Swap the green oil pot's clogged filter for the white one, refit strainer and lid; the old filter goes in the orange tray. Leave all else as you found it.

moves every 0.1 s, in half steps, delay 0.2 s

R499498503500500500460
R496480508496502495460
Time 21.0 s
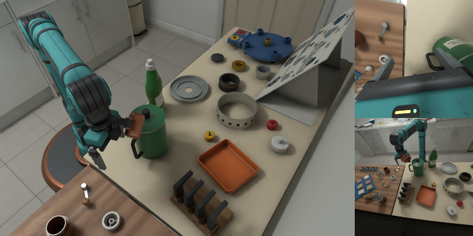C548 R442660362500600500531500595110

R495454516494506487460
R490430533489512478464
R487422550485516471500
R491426564482520468500
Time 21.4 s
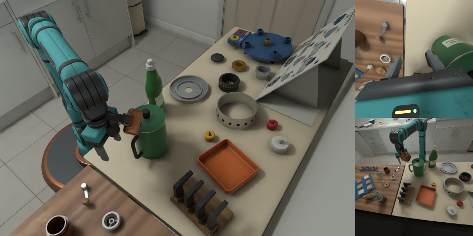C548 R442657363504600498533501595055

R497434570479520465500
R505444572481520464500
R513450571481520464500
R525456570481520464500
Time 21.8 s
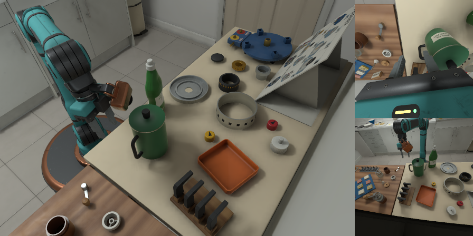C548 R441645373521597486543503590048

R536458569479520462500
R552462566479520462500
R566466564479520462500
R574472556483518468500
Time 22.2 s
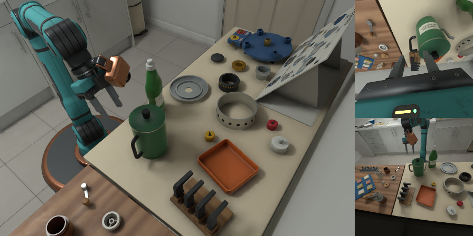C548 R445638384538588472554503584048

R573480544486514473500
R556486528491510482500
R534494515
hold
